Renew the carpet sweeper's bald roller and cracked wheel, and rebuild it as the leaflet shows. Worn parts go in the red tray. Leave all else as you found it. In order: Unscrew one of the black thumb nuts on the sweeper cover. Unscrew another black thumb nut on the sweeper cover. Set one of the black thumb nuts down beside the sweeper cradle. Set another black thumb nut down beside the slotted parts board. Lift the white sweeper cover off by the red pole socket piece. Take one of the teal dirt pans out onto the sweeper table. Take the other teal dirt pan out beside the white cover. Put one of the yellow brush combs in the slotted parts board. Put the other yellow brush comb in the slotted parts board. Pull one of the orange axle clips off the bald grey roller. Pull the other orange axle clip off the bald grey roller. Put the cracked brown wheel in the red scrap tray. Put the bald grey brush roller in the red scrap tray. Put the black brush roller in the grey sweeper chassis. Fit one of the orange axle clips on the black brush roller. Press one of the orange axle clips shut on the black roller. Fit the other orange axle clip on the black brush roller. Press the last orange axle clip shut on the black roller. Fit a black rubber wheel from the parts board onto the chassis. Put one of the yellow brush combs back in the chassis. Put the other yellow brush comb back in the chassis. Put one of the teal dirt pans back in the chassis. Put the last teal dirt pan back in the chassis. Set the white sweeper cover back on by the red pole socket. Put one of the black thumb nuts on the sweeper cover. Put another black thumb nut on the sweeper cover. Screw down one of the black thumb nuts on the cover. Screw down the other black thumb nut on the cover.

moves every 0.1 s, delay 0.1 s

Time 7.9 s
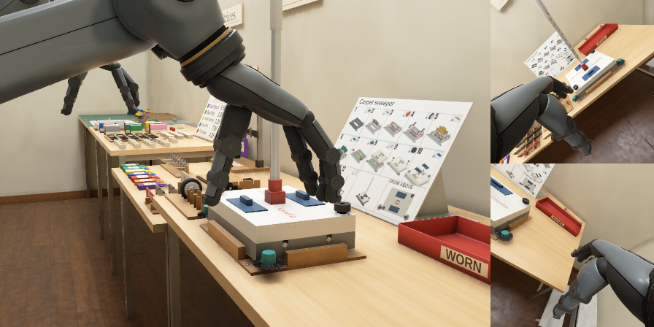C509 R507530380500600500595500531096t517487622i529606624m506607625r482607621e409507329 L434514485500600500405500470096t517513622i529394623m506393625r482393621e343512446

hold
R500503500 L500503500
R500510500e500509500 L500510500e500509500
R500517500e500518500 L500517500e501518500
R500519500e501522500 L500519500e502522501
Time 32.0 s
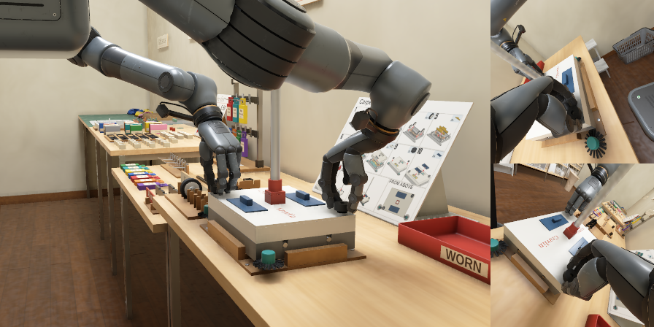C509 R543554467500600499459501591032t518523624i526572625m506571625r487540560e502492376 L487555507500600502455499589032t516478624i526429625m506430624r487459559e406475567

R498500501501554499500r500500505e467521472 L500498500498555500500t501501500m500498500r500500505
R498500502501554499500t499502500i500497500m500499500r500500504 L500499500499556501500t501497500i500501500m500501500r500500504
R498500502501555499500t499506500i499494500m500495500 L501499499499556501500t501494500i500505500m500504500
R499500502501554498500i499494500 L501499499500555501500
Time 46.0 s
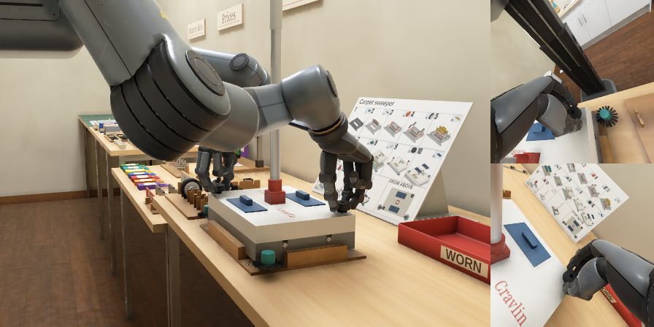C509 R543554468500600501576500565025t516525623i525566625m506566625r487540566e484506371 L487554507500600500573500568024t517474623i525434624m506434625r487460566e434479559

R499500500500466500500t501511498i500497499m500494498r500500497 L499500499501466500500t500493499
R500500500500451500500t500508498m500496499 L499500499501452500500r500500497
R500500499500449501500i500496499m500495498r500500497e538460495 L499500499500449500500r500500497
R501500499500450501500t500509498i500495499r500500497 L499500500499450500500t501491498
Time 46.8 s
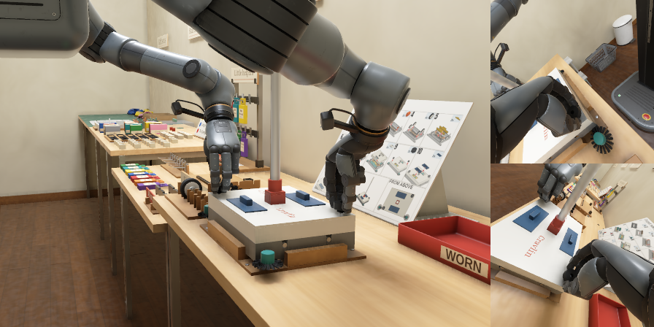C509 R543554467501600500460500592021t517528623i525567625m506564624r487540560e507484378 L487554507499600501456499590022t516473623i525435624m506434624r487460559e402477566

R500499499499451501500 L500500499500452499500
R500500499499451501500m500495498 L500500499501451499500r500499499e454546463
R500499499499463501500t500504499i500497499m500497499 L500500500501462499500t501495499i500502499m500502499
R500499499499482500500t501500500i500501500m500501500r500499501 L500500501501481499500t500500499i500499500m500499500r500500501
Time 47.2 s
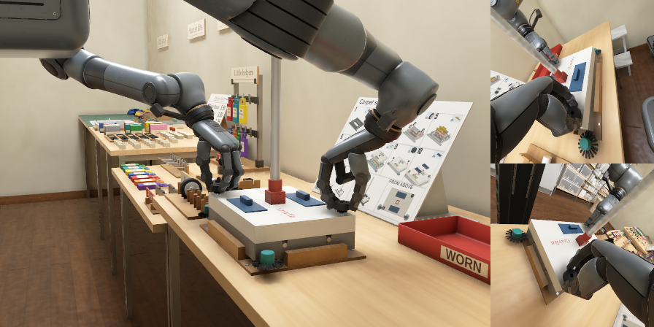C509 R543554467499600500410499543021t517528623i525567625m506564624r487541558e512481398 L487554506499600499409500541022t516473623i525435624m506434624r487458557e384492553

R500500499500508499500t500499500 L500500500501507500500t500501500i500499500m500499500r500501501
R500500499500532499500t500499500i500502500m500502500 L500501499501532500500t500502500i500499500m500499500
R500500500500546500500t500498500i500503500m500502500 L499501499500546500500t500502500i500498500m500498500
R500500500500549500500t500497500i500504500m500503500 L500500501500549501500t500503500i500497500m500496500e548459529
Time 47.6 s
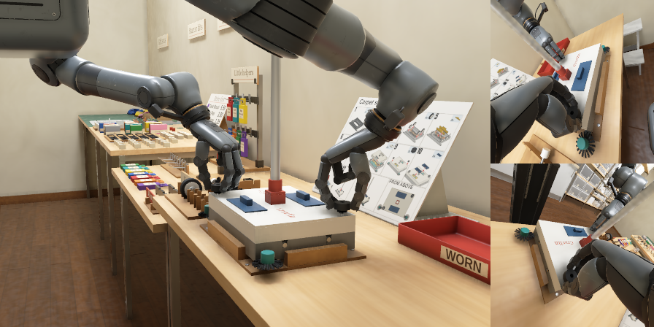C509 R543554467500600499421501562026t517525624i525568625m506567625r487540559e510483387 L486555506500600500420500559026t516475623i525434624m506433624r487459558e393482562

R500500500501549500500t500495500i500504500m500506500r500500503 L500500502500549501500t500505500i501494500m500495500r500501503
R500500500501551499500m500506500r500500505 L500499500499550500500t500503500r500501506
R498500501501552499500m500504500r500500506e473518465 L499499500499552500500
R497499502502551499500m500501500r500500505e467528475 L499499500499552501500r500500505
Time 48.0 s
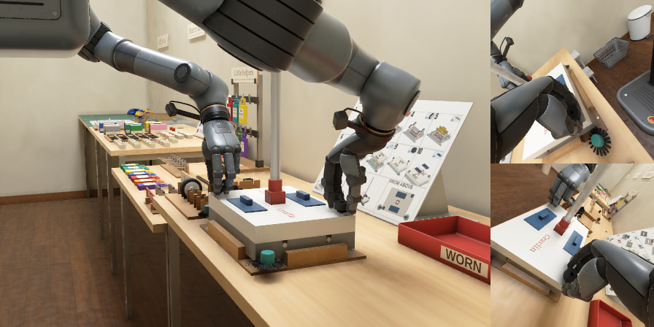C509 R544554467500600498483502599035t517521624i526573625m506573625r487540562e502488370 L487555507501600501479499598035t516479623i526428624m506428624r487460562e412475566

R498498503502551499500t500503500i500499500m500498500 L500499500499552501500t501498500i500501500m500501500r500500503
R499497503502553499500t500506500i500495500m500495500r500500502 L501499500499553501500t501495500i500504500m500504500
R499498502502553499500m500495500 L501499500499553501500r500500501
R499498501501537498500t500505500i500495500m500495500 L501499500500537501500i500504500m500504500
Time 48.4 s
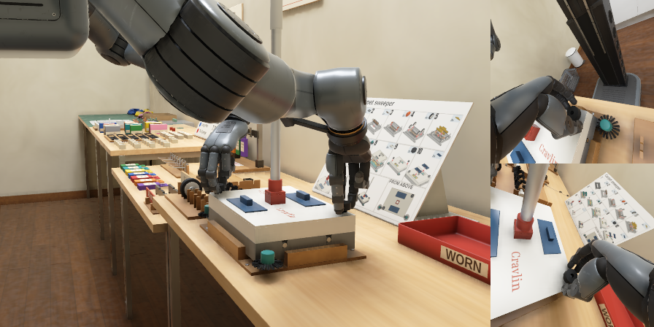C509 R543554467499600499556501583029t517524624i526570625m506571625r487540566e487503369 L487554507501600500553499585030t517476623i526430624m506430624r487460566e430479561

R499498501501516498500t500504500i500495500m500495500 L500499499500517501500t500497500i500504500m500504500
R499499501501505499500t500499500i500495500m500495500 L499500500i500504500m500504500
R500499501500502500500t500501500i500499500m500499500 L500500500500502500500t500500501i500504500m500504500
R500499500500502500500t501506498i500499499m500498498r500500499 Lt500502500i500499500m500502500
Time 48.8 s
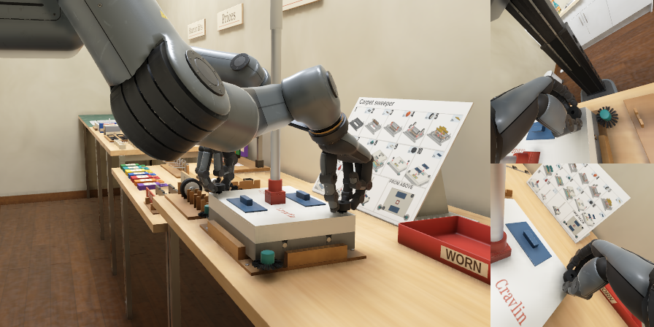C509 R543554468500600500575500566024t516525624i525566625m506566625r487540567e483506371 L487554507500600500572500569024t517474623i525433625m506434624r487460566e434479559

Rt502511497i500497499m500496498r500500497 L500500500500501500500t500496499i500502499
Rt502513497i500495499m500495498 L500500500500501500500t500492498i500504499m500503499r500500498
Rr500500497 Lr500500497
Ri500494498m500494498r500500497 Lt501492498i500504499
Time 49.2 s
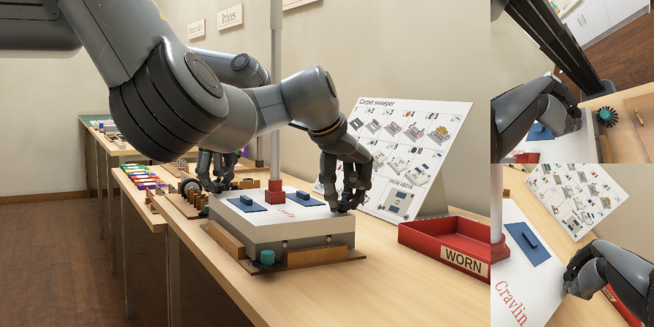C509 R543554468500600500576500565022t517528623i525566625m506566624r487540564e483507371 L487554506500600500573500568023t517473623i525433624m506435624r487460565e434479559

Rr500500497 Lt501493499i500505499m500504499r500500497
Rr500500497 Lr500500497
Ri500495499r500500497 Lt501493499
Lt501492498r500500497
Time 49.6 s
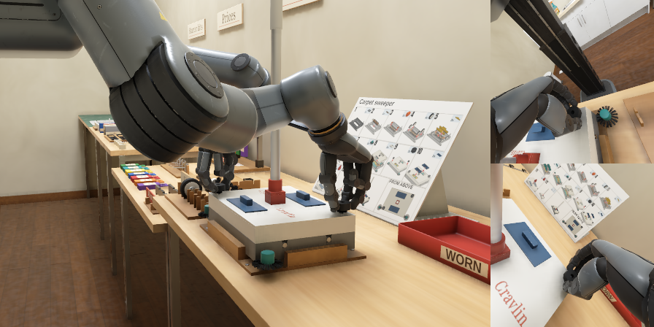C509 R543554468500600500576500565022t516528623i525565624m506566624r487540561e483507371 L487554506500600500573500568022t517473623i525434624m506435624r487460562e434479559

R500498501r500501498
Lr500499497
hold
Rr500501499 Lm500504498r500499498
Lt501491498r500499499
R499498500500492500500 L499500500500492500500
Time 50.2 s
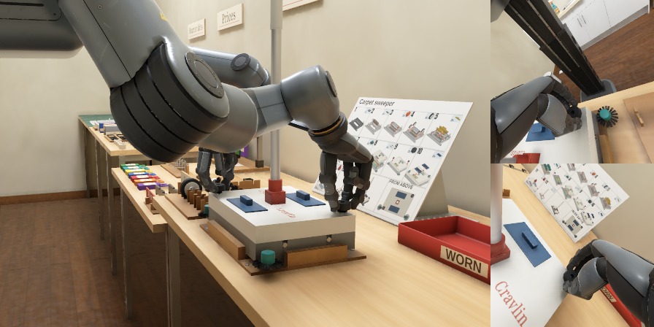C509 R543554468500600500576500565022t516528623i525565625m506566624r487541558e483507371 L487554506500600500573500568022t517473623i525434625m506436624r487459558e434479559

R499498500500471500500r500501499 L499500500501471500500
R500499500500453500500 L499500499501453500500i500505499r500499499
R500499499500449500500e539459492 L499500499500449500500i500506499
R500499499500449501500 L498500500500449500500i500505499m500503499
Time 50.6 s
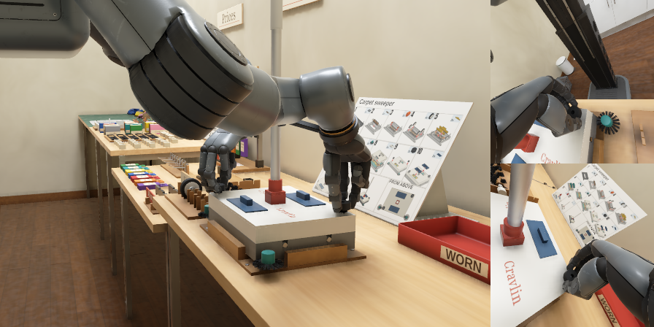C509 R543554468500600500537500593021t517528623i525566625m506566624r486543557e495494366 L487554506499600501533499594022t517473623i525434625m506436624r487458557e421478564

R501499499499450501500e531473517 L499500500500449499500t501490498
R501499499500450501500 L499501500500450499500t502489498i500506499m500504499
R500498499500450501500t499511497 L499501499500451500500e458503499
R500498499500451501500 L499500499500452500500e455517490
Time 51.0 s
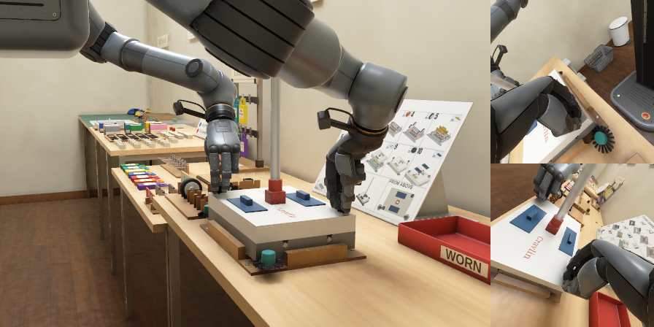C509 R543554467501600500463500593021t518528623i525566625m506566625r486543557e507485377 L487554507499600501460499591021t516472623i525434625m506435624r486457556e402476566

R500499499500451501500 L499500499500452499500
R500498499499451501500 L500501499501451499500e453544465
R500498499499460501500t499506499i500497499m500497499 L500500500501458499500t501494499i500503499m500502499
R500498500499478501500t500501500i500499500m500499500 L500500501501476499500t500499500i500499500m500499500
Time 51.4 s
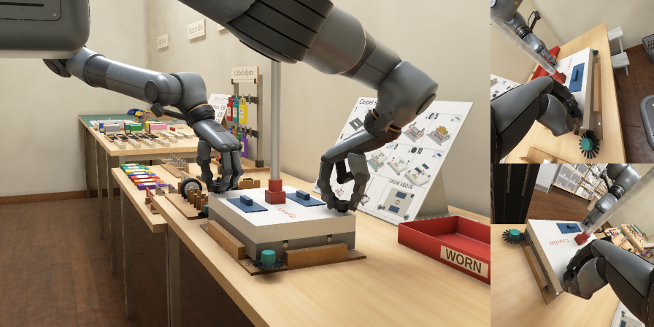C509 R543554467500600501411500546021t517528623i525566625m506566625r486543557e512481397 L487554506499600499410500544021t516473624i525434625m506436624r486457556e384492554

R500499499499502500500t500499500i500501500m500501500 L500501500501502500500t500501500i500499500m500499500
R500499499499527499500t501499500i500502500m500502500 L500501499500528500500t500502500i500499500m500498500
R499500500500543500500t501498500i500503500m500502500 L499501499500544500500t500502500i500498500m500498500
R499501500500548500500t501498500i500503500m500502500 L499500500500548500500t500502500i500497500m500497500e547457532
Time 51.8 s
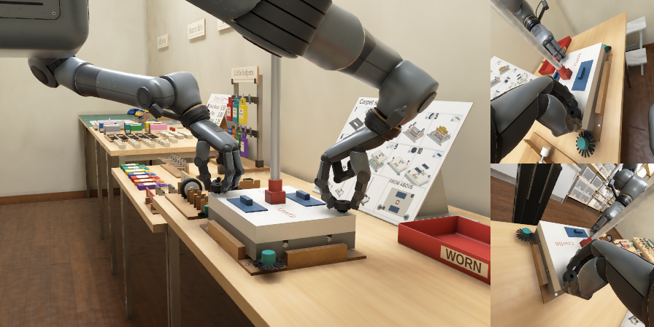C509 R543553467500600500415500552025t517526624i525567625m506568625r486543557e511482394 L487554506500600500413500549025t516475624i525433625m506434624r486457556e388488557

R499501499500549500500t500494500i500505500m500505500r500499503 L500500501500548500500t500505500i501494500m500494500r500501503
R499500499500550499500r500499505 L500499501499550501500r500502506
R498500500501550499500t499497500r500499505e475514464 L499498500499552501500t501503500r500503507
R498501501501550500500r500499506e469523475 L500498499498552500500i500499500r500501506
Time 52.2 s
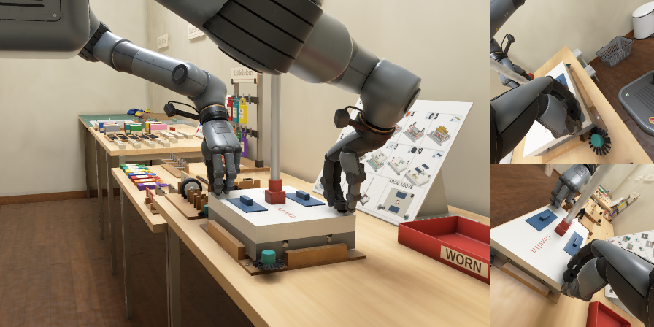C509 R543553467500600498480502598035t517521624i526573625m506573625r487542560e502488370 L487555507500600501476499597035t516479624i526427625m506428624r487459560e411475567

R498500501501550500500t500502500i500499500m500499500r500499506 L500499499499551500500t501497500i500502500m500501500r500500505
R499500501501552499500t500507500i499495500m500494500 L501499500499552501500t500493500i499506500m500505500
R499501502501553498500t500506500 L501500500500553501500t500494500i499506500
R499500501501541498500t500505500i499495500m500494500 L501499500500541501500t500495500i499507500m500505500
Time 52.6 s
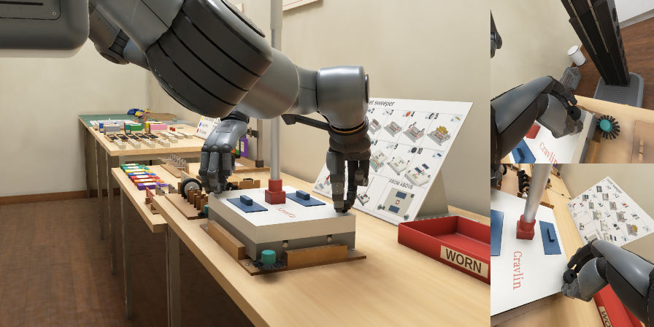C509 R543553467499600500553501585029t517524624i526570625m506570625r487540566e487502368 L487554507501600500550500587029t517476624i526430625m506430625r487460566e429478561

R499500500500521499500t500504500i499494500m500494500 L500499500500521501500t500496500i499507500m500505500
Rt500499500m500499500 Lt500496500i500502499m500505500
R499501500499501500500t500503499i500498499m500498499 L500500500500502500500t500498499i500503499m500501500
R499501500500501500500t501508498i500497499m500496498r500500498 Lt500493498i500505498m500502499r500500499
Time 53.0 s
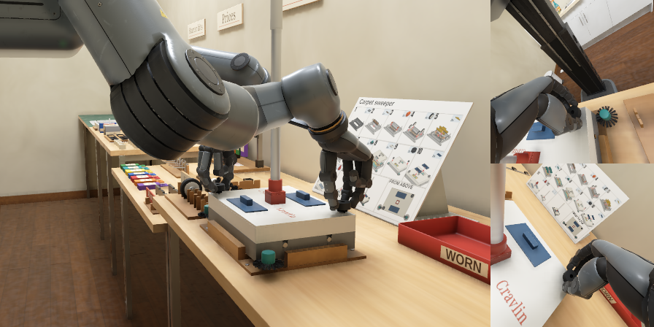C509 R543553468500600500575500566024t517526624i525566625m506567625r487540567e483506371 L487554507500600500572500569023t517473624i525434625m506434625r487460566e434479559

R500501500500501500500t501513496i500496498m500494497r500500497 L500500499500501500500t501490497i499507498m500504498r500500497
R500500500500487500500t501508498i500497499m500496498 L499500499501487500500t500492498m500503498
R500500500499464500500i500497499r500500497 L499499499501464500500r500500497
R500499499499451500500r500500497 L499498499500451500500i500505499r500500497
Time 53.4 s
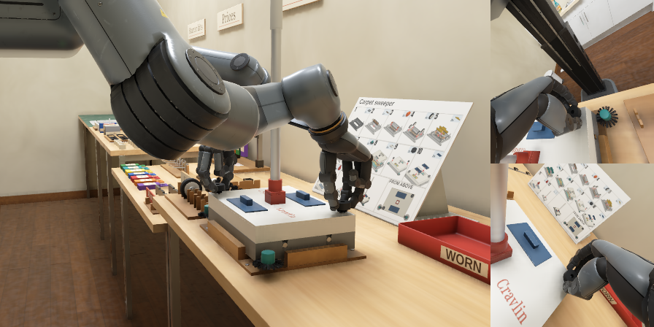C509 R543553468500600500570500571022t517527623i525566624m506566624r487541564e485505370 L487554507500600500568500574022t517473623i525435625m506434624r487460564e432479560

R501498499500449501500t501509498i500496499m500496499e538461495 L500498499500449500500t501491498m500503499
R501498499500449501500t501511498i500495499m500495499r500500497 L500498499500450500500t502489497i500505499m500504499r500500497
R501498499500450501500 L500498499500450500500t502488497i500506499m500505499r500500497
R501497499501450501500r500500497 L500498499500450500500
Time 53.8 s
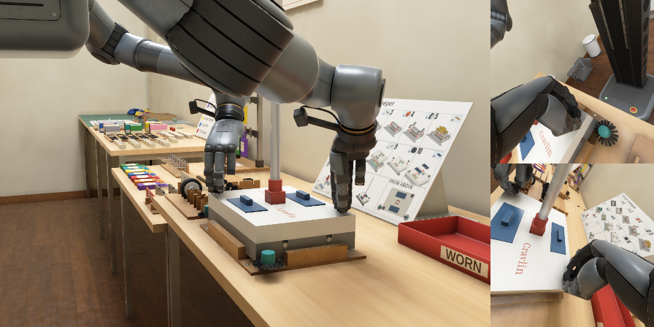C509 R543553467500600499504501600022t517528623i525567624m506566624r487541561e500489368 L487554507499600501500499600022t516473623i525435625m506434624r487460561e414477566

R500497500501450501500t500510497i500494498r500501497 L500498499500451499500m500505498r500499498e456506497
R500497501500451501500m500494498 L500498499500452499500r500499498e453522487
R500497500499452501500 L500498499501452499500
R500498500500452501500r500501499 L500499499501452499500
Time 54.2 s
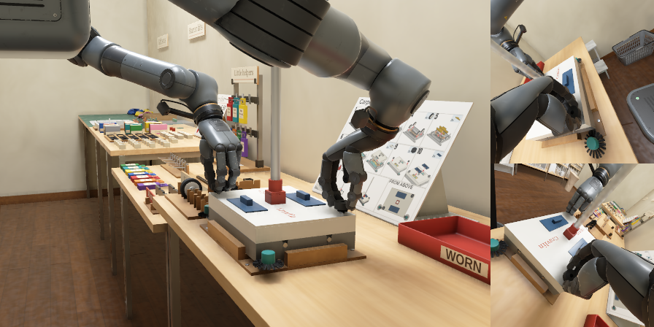C509 R543553467500600500436500576022t517528623i525567624m506566625r487541557e509484383 L487554506499600500433500574021t516472623i525435625m506434624r487459558e396479564

R499499500500464501500 L500499501501464499500t502489497r500499499
R500497500499484500500 L500498501501483500500
R500498499499496500500 L500498500
R500499500
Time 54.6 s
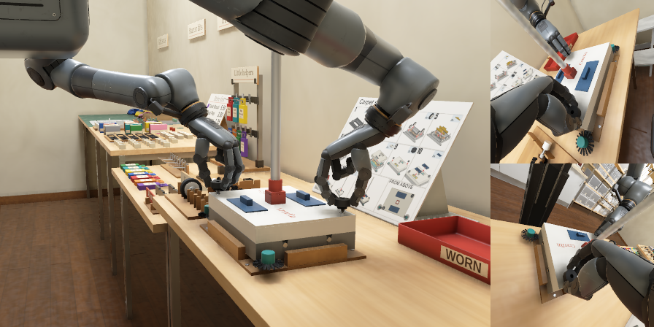C509 R543552467500600500407500536022t517528623i525566624m506566625r486542556e512480398 L487552506500600500405500532021t517472623i525435625m506434624r486458556e384492553

L500500500500500500500
hold
hold
hold
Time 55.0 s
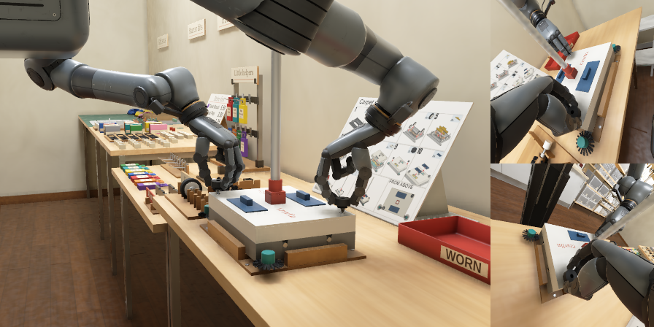C509 R543552467500600500407500536022t517528623i525566624m506566625r486542556e512480398 L487552506500600500405500532021t517472623i525435625m506434624r486458556e384492553

hold
R500501499
hold
hold
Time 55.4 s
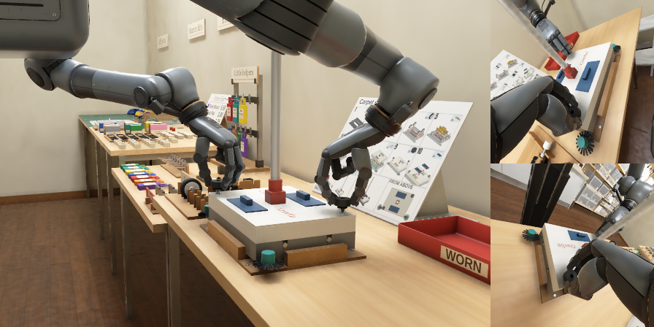C509 R543552467500600500407500536022t517528623i525566624m506566625r486542556e512480398 L487552506500600500405500532021t517472623i525435625m506434624r486458556e384492553

R500498500
R500491499 L500496500
R501483498500502500500 L500491501
R502486497500514500500 L501487502500499500500
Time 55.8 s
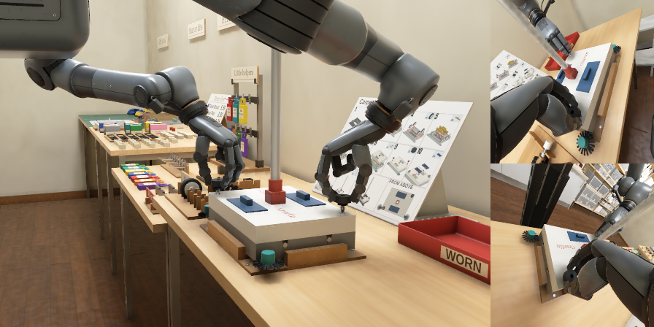C509 R544548467500600500407500537022t517528623i525566624m506566625r486542556e513479396 L487551506500600500405500532021t517472623i525435625m506434624r486458556e384491554

R504493495500527500500 L503486505500496500500
R505497492500534500500 L509490512500489500500
R506499491500537500500 L515496520500482500500
R506500491501538500500e488503460 L517499525500478500500
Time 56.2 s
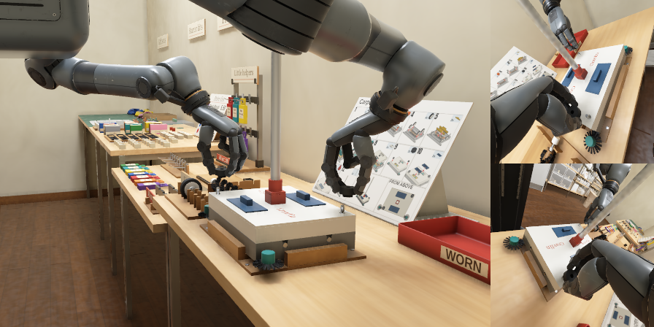C509 R545546464500600499429500570022t517528623i525566624m506566625r486542556e511481386 L489547510500600500402500521021t517472623i525435625m506434624r486458556e384491554

R506500492501538500500 L518500526501476500500
R506500492500538499500 L518500527501476500500
R506500492500539499500 L518501527501477500500
R506500492501539500500 L517503525500477500500
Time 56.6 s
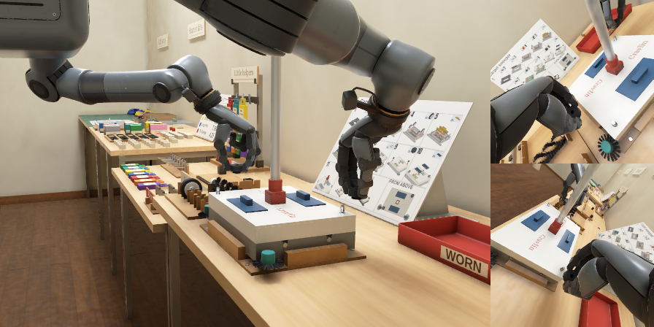C509 R549546460500600499486501599022t517528623i525566624m506566625r486542556e504482366 L498547523499600500402499482021t517472623i525435625m506434624r486458556e388500547

R506501492501538500500 L516507522500479500500
R506501492500538500500 L510517514501487500500
R505501493500539500500 L505527506
R504502494500539499500 L501532502
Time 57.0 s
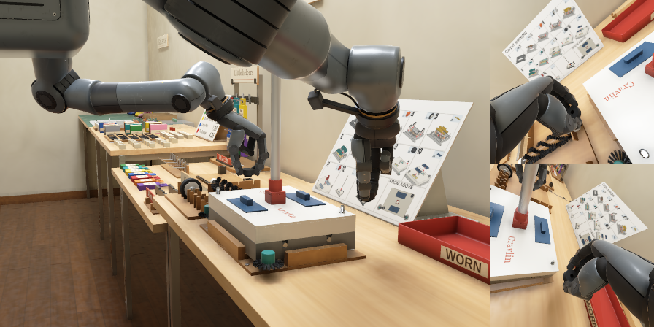C509 R551547457499600500543500590022t517528623i525566624m506566625r486542556e496486359 L503554530499600500407499462021t517472623i525435625m506434624r486458556e392506542

R504506495500536499500 L500532501500500499500
R504521494500526499500 L500531500
R505536494500514500500 L500528500
R503545497 L500522500
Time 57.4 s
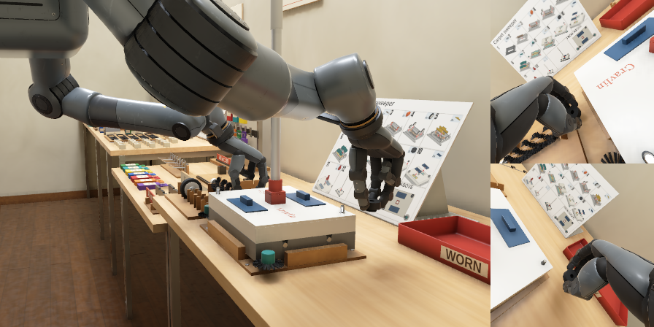C509 R553555455500600501574500568022t517528623i525566624m506566625r486542556e489497361 L503567530500600500407500462021t517472623i525435625m506434624r486458556e391509538

R501546499499501500500 L500517500
R500536499 L500512500
R499525500 L500508499
R500516500 L499506500
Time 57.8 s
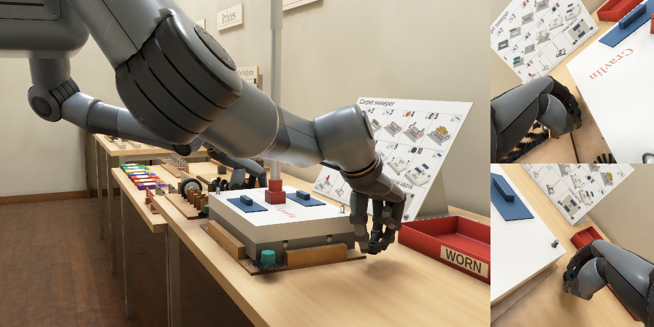C509 R554571455500600500574500567022t517528623i525566624m506566625r486542556e486502366 L503573530500600500407500463021t517472623i525435625m506434624r486458556e392510536

R499512500t501508498i500496499m500496498 L500505500t501492498i500505498m500503499
R500506499t500503500i500499500m500499500 L500504500t500497500i500502500m500501500
Rt500499500i500501500m500501500 L500501500500499500500t500501500i500499500m500499500
Rt500499500i500501500m500501500 Lt500501500i500499500m500499500
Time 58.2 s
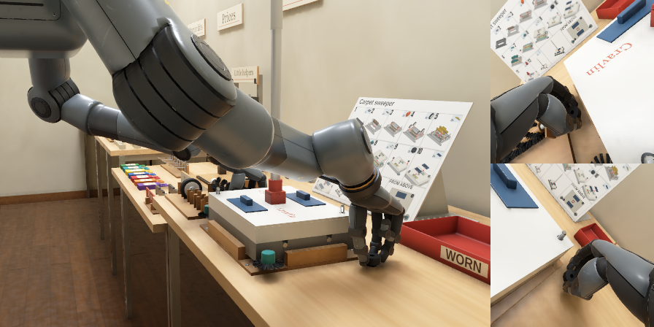C509 R553574454500600500574500567024t516526624i525567624m506566625r486542556e485503367 L503575530500600500407500462023t517473624i525434625m506433624r486458556e392510536

R500500500500499500500t500498500i500502500m500502500 Lt500502500i500498500m500498500
Rt500498500i500503500m500503500 Lt500502500i500497500m500497500
Rt500495500i501506500m500507500r500499502 Lt500505500i501493500m500494500r500501502
Rt500495500r500499505 L500500500t500505500i501493500r500501505
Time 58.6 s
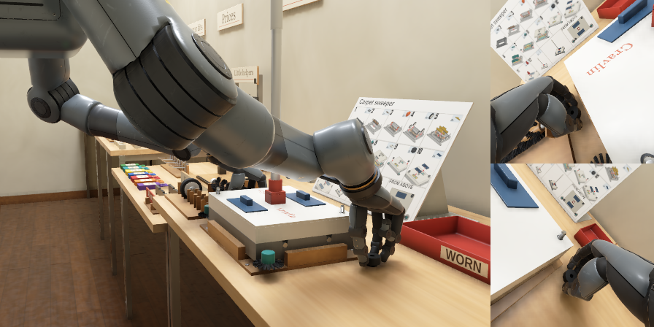C509 R553574454500600500574500568030t516524623i526571624m506570625r487542557e485503367 L503575530500600500408500462029t517476624i526430625m506430624r487458557e392510536

Ri500503500r500499505 Lr500501505
Rr500499506 Lr500501506
R500494500r500499505 L500493500t500501500r500501505
R500481500r500499504 L500479500t500501500i500500499r500501504
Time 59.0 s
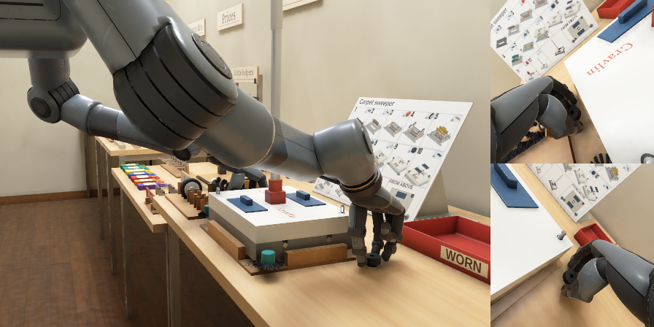C509 R553574454500600500574500568037t516520623i526574624m506574625r487541563e485503367 L503574530500600500408500462037t517480623i526425625m506426624r487459563e392510536

R500468500r500500503 L500465500r500500503
R500457500 L499454500e499490514
R497453501501501500500t500495500i500505501m500505500 L497451502500502500500
R491455504503502502500t500491500i501509501m500508500 L493457505500506500500
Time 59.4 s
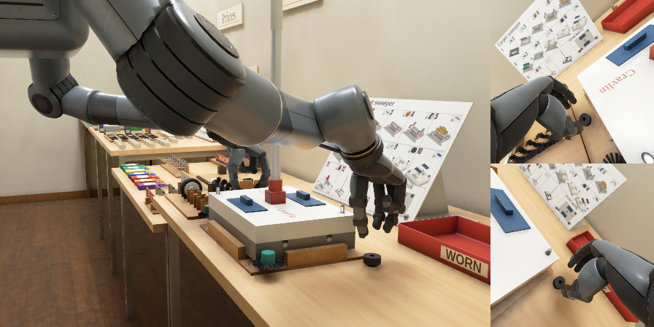C509 R553556455500600501574499567039t516519623i526574624m506575625r487540567e488498362 L502555531500600500407500463038t517480623i526426624m506426624r487460567e390506541

R484462507507504505500i501508500 L491468508500512501500
R477470510513507508500 L490479509500520501500
R470479512517509511500 L490487509500526500500
R466484514519510512500e477510490 L488491510500528500500
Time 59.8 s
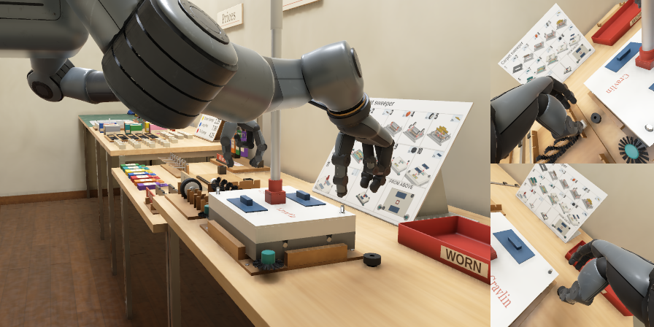C509 R543542459490598518580497559054t516511623i527582624m506582625r487540567e483498357 L498545534500600500401500489038t517480623i526426624m506426624r487460567e386495552

R464485515520510513500 L487492510500528500500
R464486515520510513500 L486493511499527500500
R466490515519510512500 L487493512499525500500
R470497517517510511500 L488494511499523500500
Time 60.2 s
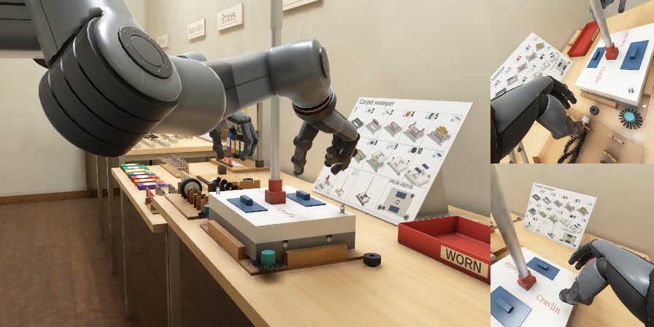C509 R529536465478587545588498547054t516511623i527582624m506582625r487540567e474503354 L493542538500600500403500525038t517480623i526426624m506426624r487460567e383480560

R475505519513507508500 L491496508499517500500
R481513520507503504500 L496498504500508500500
R486517519
R491518515
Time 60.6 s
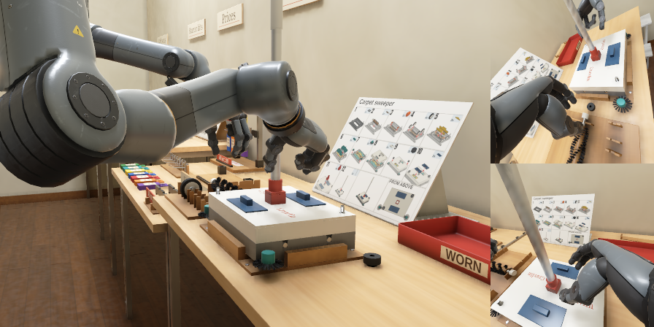C509 R518540475475576560592500539054t516511623i527582624m506582625r487540567e460512360 L490540541500600500410500544038t517480623i526426624m506426624r487460567e384467565

R495515511
R498508506
R499502502
hold
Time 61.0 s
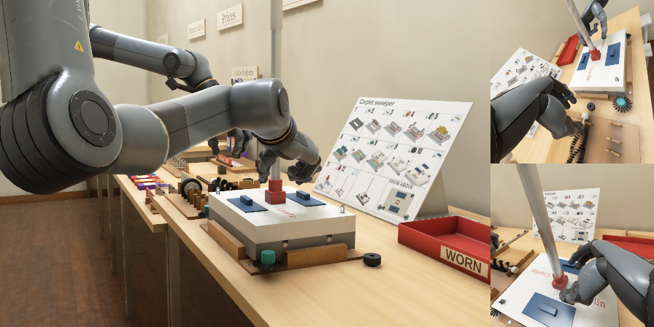C509 R517544478475576559592500539054t516511623i527582624m506582625r487540567e459513363 L490540541500600500410500543038t517480623i526426624m506426624r487460567e384468565

R500501500
hold
R500500500
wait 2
R499505504
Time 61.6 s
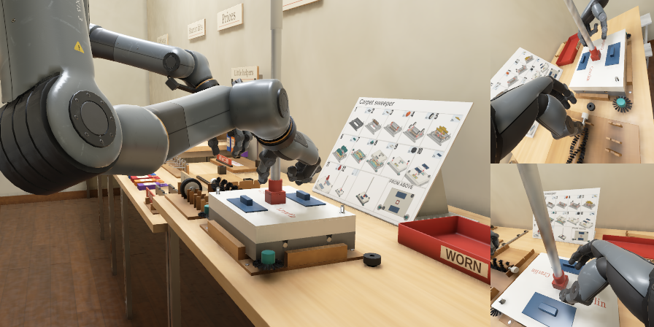C509 R517544478475576559592500539054t516511623i527582624m506582625r487540567e459514363 L490541541500600500410500543038t517480623i526426624m506426624r487460567e384468565

R497511510
R497513513
R497513513
R496512511
